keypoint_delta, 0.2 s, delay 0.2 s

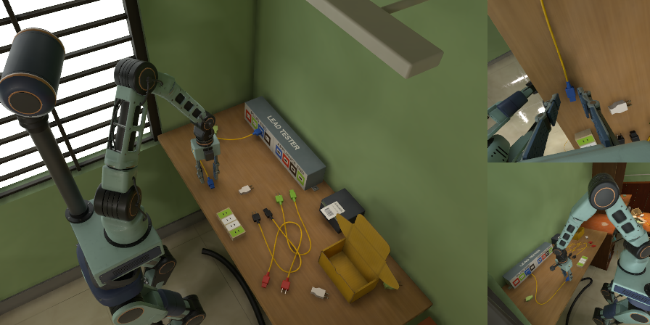R -119 1329 1051, 3 99 -10, 93 1 36, 44. Base. Camera 1378, 1 76 64, 100 -1 0

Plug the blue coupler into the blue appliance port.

R503507505 B500500500
